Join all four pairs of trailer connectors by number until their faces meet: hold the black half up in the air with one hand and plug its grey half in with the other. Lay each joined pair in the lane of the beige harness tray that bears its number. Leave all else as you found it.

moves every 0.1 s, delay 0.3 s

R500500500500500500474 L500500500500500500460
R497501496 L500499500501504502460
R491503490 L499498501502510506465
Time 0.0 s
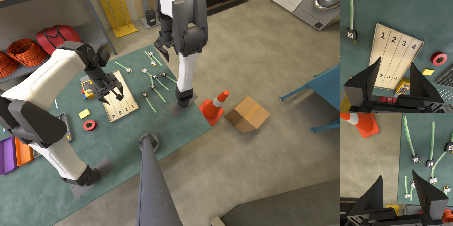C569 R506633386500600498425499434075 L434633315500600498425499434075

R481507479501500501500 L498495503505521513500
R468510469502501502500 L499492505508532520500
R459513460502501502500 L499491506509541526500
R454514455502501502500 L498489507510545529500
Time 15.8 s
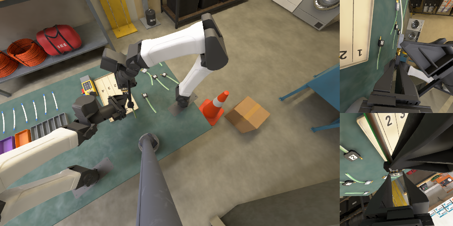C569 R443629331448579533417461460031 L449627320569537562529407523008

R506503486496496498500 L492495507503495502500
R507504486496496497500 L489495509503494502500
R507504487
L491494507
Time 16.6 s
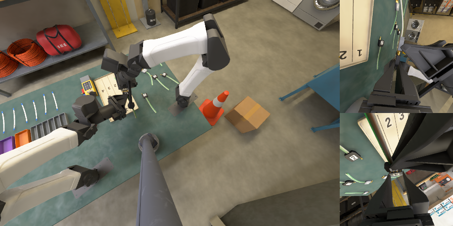C569 R443629329446578532418460459031 L449627320569537563529407523008

R522513467488488491500 L469486522509484504500
R524515465485495487500 L467486523508483504500
R535518451479492481500 L453479530512476505500
R551522430473480477500 L431469541517465508500
R564522414467471474500 L411458549521455510500
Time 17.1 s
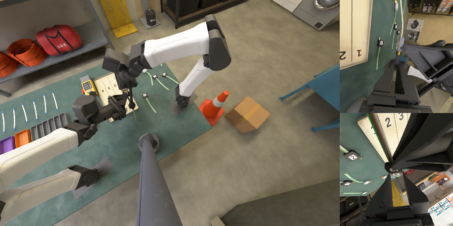C569 R444628328445578531419459458031 L448626320568536564529407522008

R577523401461467469500 L394448553524447511500
R585523395456466465500 L382442554526441511500
R593523389453465462500 L372436555528436512500
R597522387451465461500 L368432555530434512500
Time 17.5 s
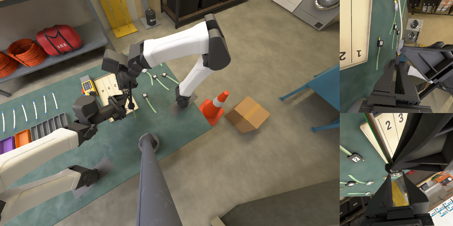C569 R445629327448580529417461460031 L447626321567536565530407521008

R599521385450465460500 L365430555530433512500
R586522398456468465500 L382439552527441511500
R563523419466474473500 L410455546522455509500
R541519441477481481500 L437469536516468506500
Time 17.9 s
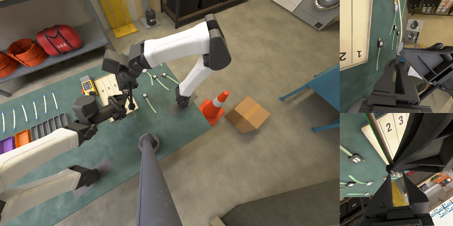C569 R446629325448581527418461459031 L446627322565537566530407522008

R520513465487488490500 L463482522509482503500
R506506485495495496500 L484492509504493501500
R497499503502501501500 L502501497499502499500
R493494512506504504500 L513506489495507498500
R491491518508505505500 L517508484494509497500
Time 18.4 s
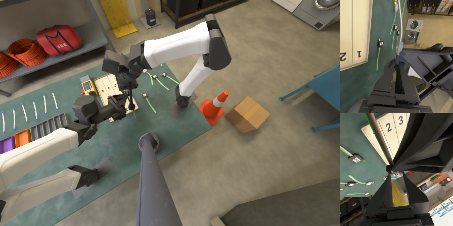C569 R445628326446579530418459460031 L448627321568536564530407521008

R490490519508506506500 L517510483493509497500
R490490518
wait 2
R495495508505502503500 L507506491496504498500
R499499500502499500500 L500503497498500499519
R500500499501498500500 L499502499499499499500
hold
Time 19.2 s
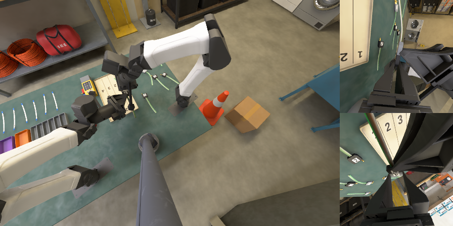C569 R444628328446578532417459461031 L449627320570536562530407520008

hold
L501501497
L497498494
R497499501501500500500 L491494489499500500500
